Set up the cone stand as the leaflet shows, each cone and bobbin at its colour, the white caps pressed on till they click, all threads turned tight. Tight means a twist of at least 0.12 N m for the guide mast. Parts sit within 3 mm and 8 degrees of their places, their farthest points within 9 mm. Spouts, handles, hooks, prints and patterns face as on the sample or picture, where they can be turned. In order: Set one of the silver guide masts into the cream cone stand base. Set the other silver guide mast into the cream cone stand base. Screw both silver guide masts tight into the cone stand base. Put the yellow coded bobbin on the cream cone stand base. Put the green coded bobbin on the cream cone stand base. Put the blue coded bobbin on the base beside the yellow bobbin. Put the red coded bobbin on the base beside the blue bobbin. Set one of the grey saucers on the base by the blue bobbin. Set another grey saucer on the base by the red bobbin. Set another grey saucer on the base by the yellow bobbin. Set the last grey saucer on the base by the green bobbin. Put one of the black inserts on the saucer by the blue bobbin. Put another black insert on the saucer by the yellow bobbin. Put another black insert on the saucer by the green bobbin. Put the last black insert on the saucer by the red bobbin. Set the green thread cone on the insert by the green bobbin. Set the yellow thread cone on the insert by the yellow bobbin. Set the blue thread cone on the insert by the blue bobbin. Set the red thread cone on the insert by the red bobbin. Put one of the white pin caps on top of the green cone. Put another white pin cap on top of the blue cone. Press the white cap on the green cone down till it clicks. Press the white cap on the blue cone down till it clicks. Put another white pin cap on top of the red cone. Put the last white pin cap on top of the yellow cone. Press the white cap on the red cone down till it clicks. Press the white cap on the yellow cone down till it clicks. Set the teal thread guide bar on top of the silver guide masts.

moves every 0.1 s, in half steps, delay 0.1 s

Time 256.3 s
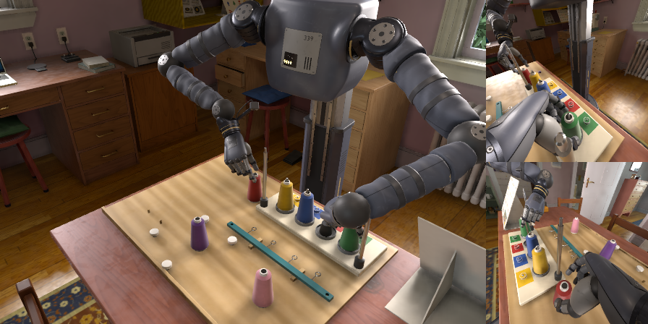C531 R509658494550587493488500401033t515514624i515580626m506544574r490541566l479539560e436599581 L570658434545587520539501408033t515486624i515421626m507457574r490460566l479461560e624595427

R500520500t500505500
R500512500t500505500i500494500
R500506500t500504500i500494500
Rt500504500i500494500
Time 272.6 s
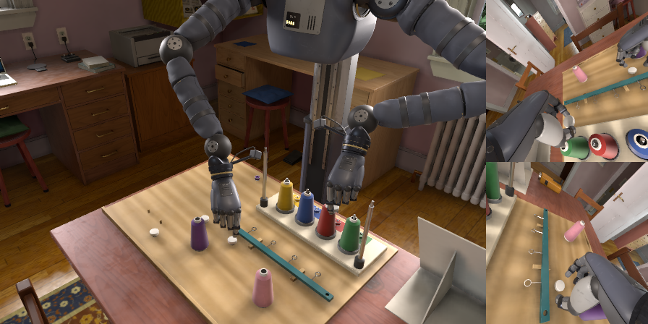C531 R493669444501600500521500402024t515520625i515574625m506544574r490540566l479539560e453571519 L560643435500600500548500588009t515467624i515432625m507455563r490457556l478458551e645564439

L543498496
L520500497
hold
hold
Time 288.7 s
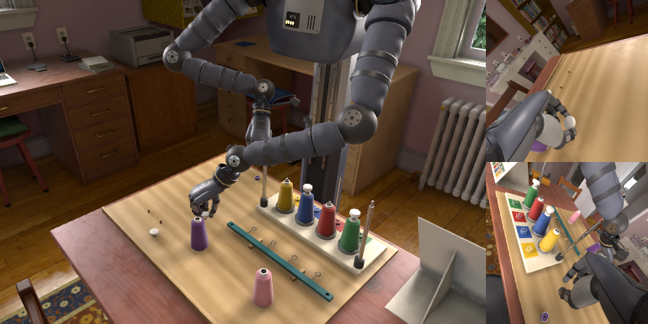C531 R516654510500600500483500401005t515532624i515561625m506543574r490540566l479539559e446586560 L472673466501600500600500505010t515470624i515435625m507456567r490460559l479460554e566594447

R451514462500502500500 L560434487e569476445
R429518450500504500500 L582438483e587474447
R417518442500504500500 L596446479m500499498r500499499l500499499e596470451
R413520436500504500500 L602452480e601466457
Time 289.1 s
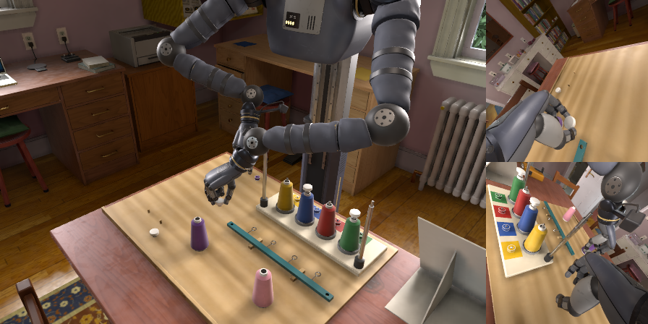C531 R505656501500600500482500402022t515521624i515573625m506543574r490540566l479539559e442581559 L486658463500600499600500505010t515470624i515435625m507456565r490459557l479460552e580589437

R413520436500504500500 L604458479e603462464
R411520436500506500500 L606462480502500501500t501486496r499499499l500499499e603456470
R411520436499506502500 L607468478
R411522436499504502500 L609474478
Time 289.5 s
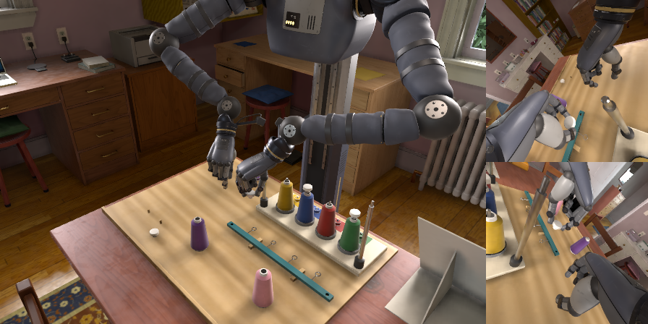C531 R486660487500600500478500402023t515520624i515573625m506543574r490540566l479539559e437573557 L508649458499600500600501505010t515470624i515435625m507455563r490458556l478458551e602581429

R411520436500504500500e493478475 L611480477
R410520438500506500500e495478467 L611484477
R411520436498506499500e499482462 L611490477
R411522436498504499500e504486459 L609494476
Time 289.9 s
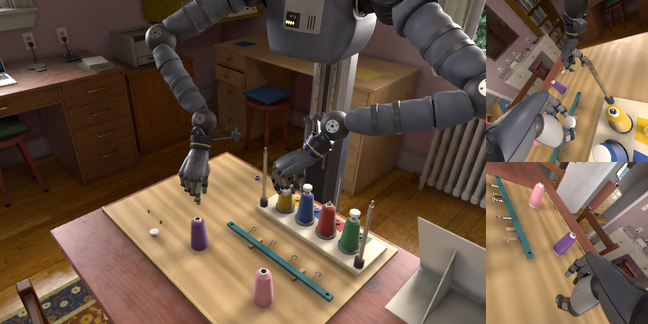C531 R466665473500600501475501403023t515520624i515573625m506543574r490540566l479539559e436569551 L532644454499600500600501505010t515470624i515435625m507455563r490458556l478458551e625569428

R413522436499504502500e508488452 L607496478
R412522438499506502500e514490448 L598496479
R416520439 L575498487
R422518445500504500500 L547500491
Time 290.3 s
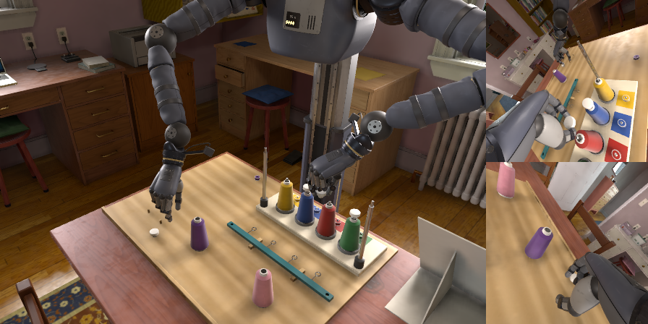C531 R448669459500600500471500404023t515520624i515573625m506543574r490540566l479539559e438567541 L554642449500600500600500505010t515470624i515435625m507455563r490458556l478458551e643553432

R439514459 L522502496
R460508473 L507504498
R481506488
hold
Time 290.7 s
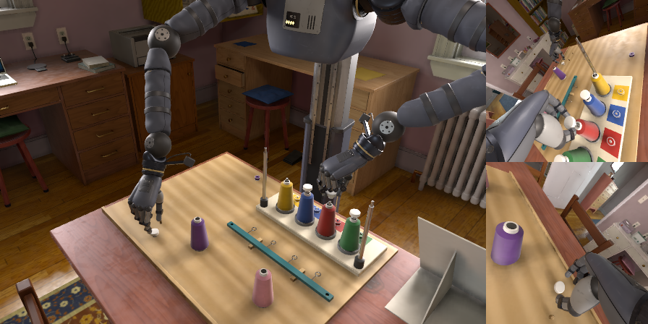C531 R437671451500600500470500405023t515520624i515573625m506543574r490540566l479539559e443566530 L558642448500600500600500505010t515470624i515435625m507455563r490458556l478458551e646548434

hold
hold
R500514500 L500506500
R502524501 L498512499
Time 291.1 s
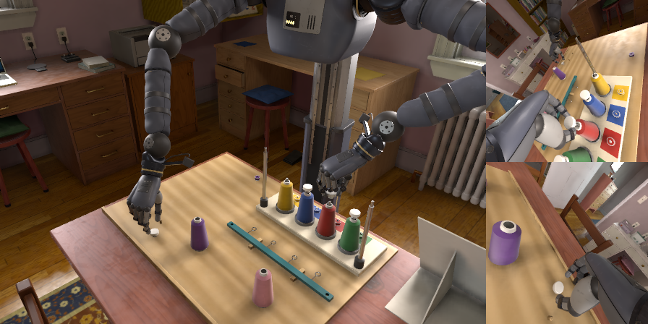C531 R436671451500600500470500405023t515520624i515573625m506543574r490540566l479539559e443566529 L558642448500600500600500505010t515470624i515435625m507455563r490458556l478458551e646549434

R502528501 L498514499
R500526500t500503500i500496500 L500514500498500499500
R500520500t500504500i500495500 L500514500
R500514500i500495500 L500514500
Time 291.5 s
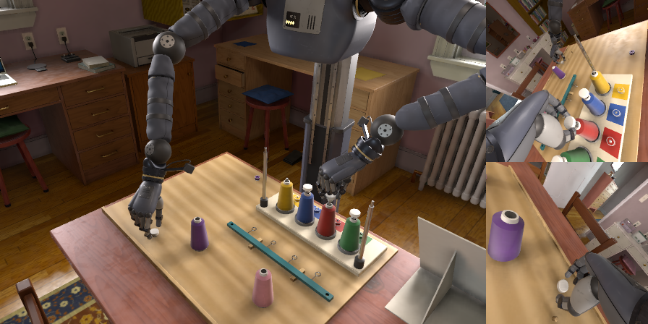C531 R437677451500600500470500405021t515522624i515572625m506543574r490540566l479539559e446570528 L558645448500600500600500505010t515470624i515435625m507455563r490458556l478458551e646550434

Rt500503500i500495500 L500512500
Rt500503501i500495500 L500510500t501490497i502510497r500499500
Ri500495500 L500508500t500496499i500504499
Rt500504500i500495500 Lt500501500i500499500r500501500
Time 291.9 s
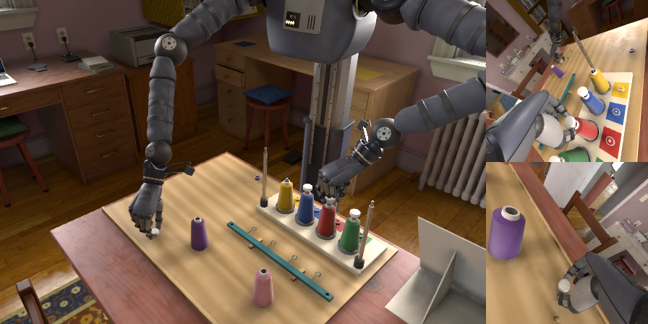C531 R437678451500600500470500405014t515525624i515566626m506543574r490540566l479539559e447571528 L558647448500600500600500505011t515470624i515435625m507455563r490457556l478458551e645552434

Rt500506500i501495500 Lt500502500i500498500r500501500
Rt500504499i500497499 Lt500503500i500497500
Rt500508498i501492497m500500498r500500499l500500499 Lt500504500i500496500
Rt501513496i502486495m500500497r500500497l500500497 Lt500504500i500497500m500500501r500500501l500500501
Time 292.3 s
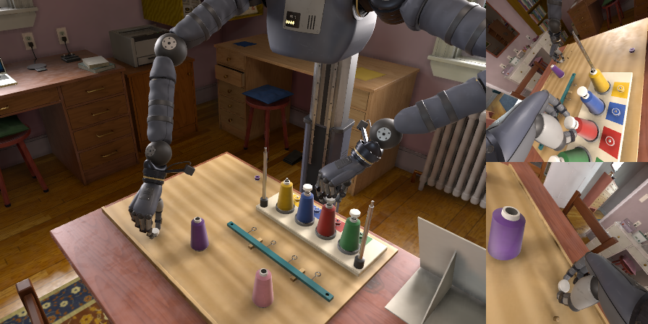C531 R437677451500600500470500405011t515527625i515564626m506543574r490540566l479539559e447571528 L558647448500600500600500505015t515473624i515432625m507455563r490458556l478458551e645552434

Rt501515496i502486496m500500497l501500497 Lm500501505r500501502l500502504
Ri502486496m500500497r500500497 L499494502m500500506r500501506l501503504
Rm500500497r500500497l501501498 L498484501m499500506l501501503
Rt502515496m500500497l500500498 L496480501m499500506l501502503
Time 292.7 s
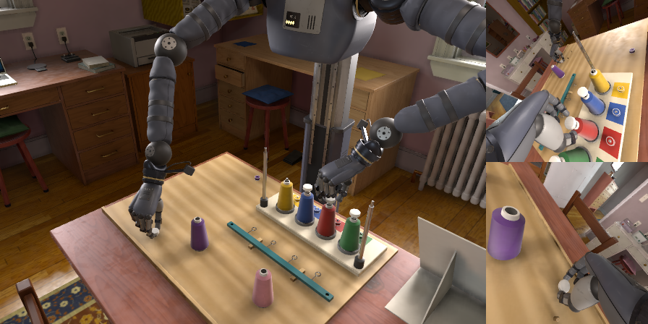C531 R437678451500600500470500405010t515528624i515563625m506543570r490540562l479539556e447571528 L558646448500600499600500505019t515476624i515429625m507456568r490459560l478460554e645552434

Rm500500497r500500497l500500498 L495484503t500496500i500504500m500501505r500500505l501501505
Rm500500497l500500498 L498492501t500495500
Rm500500497r500501497l500501498 Li500505500
L500504500t500496500i500505500
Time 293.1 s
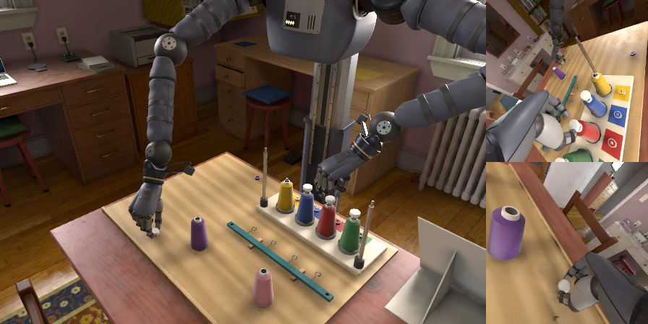C531 R437678451500600500470500405010t515528624i515563625m506544566r490540559l479540553e447571528 L557643448500600499600500505013t515473624i515432625m507457574r490460565l479461559e646550434

Rm500500497l500501498 Lt500496500i500505500
Rm500501498r500501498 Li500505500
L500506500t500497500i500505500
L500510500t500496500i500505500
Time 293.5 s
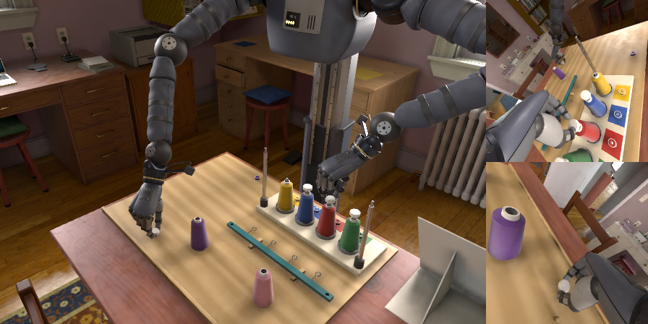C531 R437678451500600500470500405010t515528624i515563625m506544563r490542557l478541551e447571528 L557643448500600499600500505006t515469624i515438625m507457574r490459566l479461560e646550434

Rm500501499r499502499l500501500 L500512500t500496500i501505500
L500516500t500496500i501505500
L501522498t501495500i501506500
L501528496i501506500
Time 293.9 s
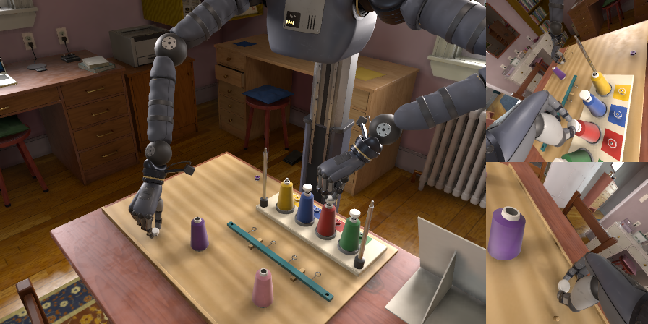C531 R437677452500600500470500405011t515528624i515563625m506545562r490543556l478542551e447571528 L557644448500600499600500505002t514467625i516443626m507457574r490459566l479461560e645551434

L502534494t501493500i501506499
L504534493t501491499
L504534493502500499500
L504534493t501489498
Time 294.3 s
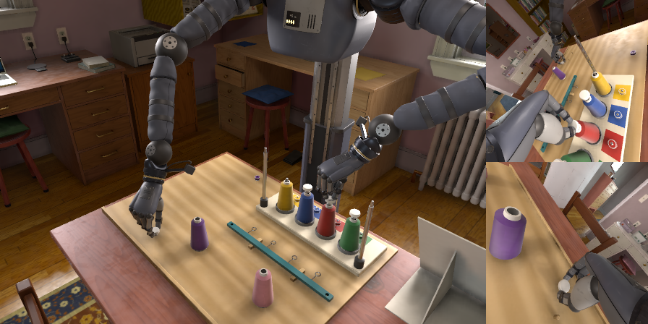C531 R437677452500600500470500405011t515528624i515563625m506545562r490543556l478542551e447571528 L557644448500600499600500504001t514468626i516446626m507457574r490459566l479461560e645551434

Lt502488497i501508498
L504530493t502485496i502511496m500500498r500500499l500500499
L503512497t501488496i501508497m500500499
L504494499t501494498i500500499
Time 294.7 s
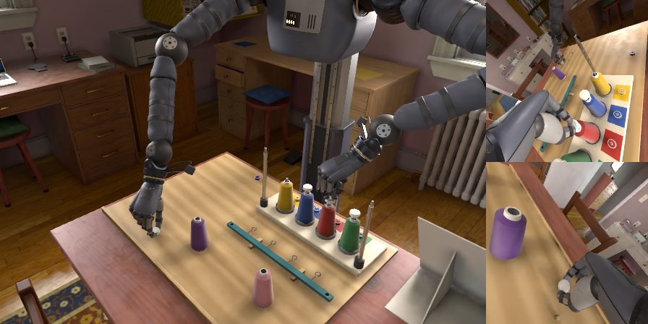C531 R437677452500600500470500405011t515528624i515563625m506545562r490543556l478542551e447571528 L557644448500600500600500504000t514466626i517447626m507457573r490459565l479461559e645551433

L502480501t501499499i499496499m499500502r500500501l500500501
L499472502i500496499
L501480502
hold
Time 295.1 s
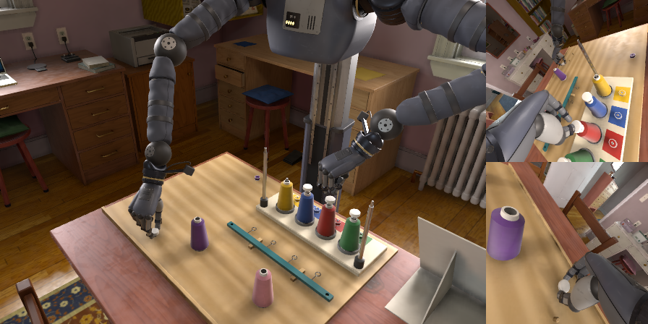C531 R436677451500600500470500405011t515528624i515563625m506545562r490543556l478542551e447571528 L557640448500600500600500504000t515464624i516443625m506457575r490459566l478461560e646548434

hold
hold
hold
hold
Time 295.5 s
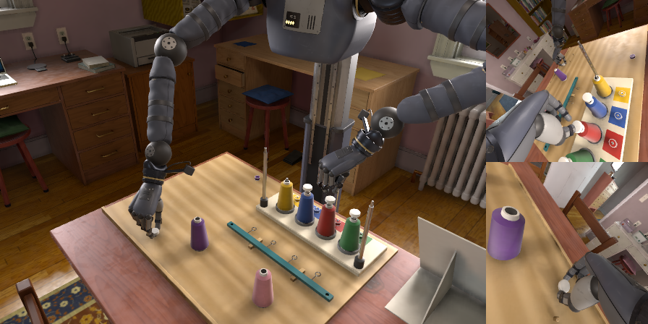C531 R437678451500600500470500405011t515528624i515563625m506545562r490543556l478542551e447571528 L557640448500600500600500504000t515464624i516442625m506457575r490459566l478461560e647548434

R499488502
R500468500
R498440499499498502500
R502418501500496500500e453422517
